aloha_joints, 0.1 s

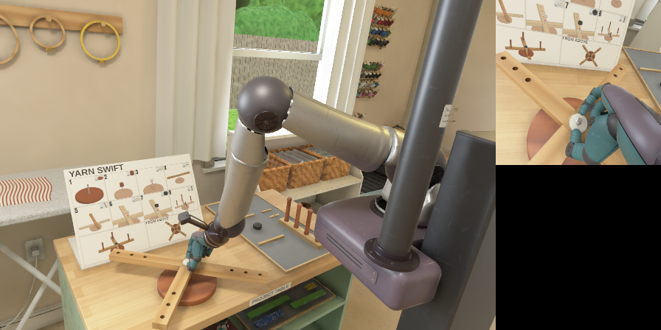R joints -78 72 -26 104 29 -18 64, 396 378 855, 2 36 -93, 98 -20 -5, 14, tips 17 27 106, 18 66 107, 6 45 64, -10 42 57, -22 41 52. Torso joints 840. Camera -418 611 1479, 85 -40 -35, -40 -91 9
[-1.362, 1.248, -0.447, 1.815, 0.503, -0.312, 1.114, 0.14, 0.017, 0.027, 0.106, 0.018, 0.066, 0.107, 0.006, 0.045, 0.064, -0.010, 0.042, 0.057, -0.022, 0.041, 0.052, 0.840]

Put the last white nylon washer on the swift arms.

[-1.361, 1.248, -0.447, 1.814, 0.503, -0.311, 1.114, 0.23, 0.017, 0.020, 0.107, 0.017, 0.072, 0.107, 0.006, 0.044, 0.067, -0.010, 0.041, 0.059, -0.021, 0.041, 0.053, 0.840]
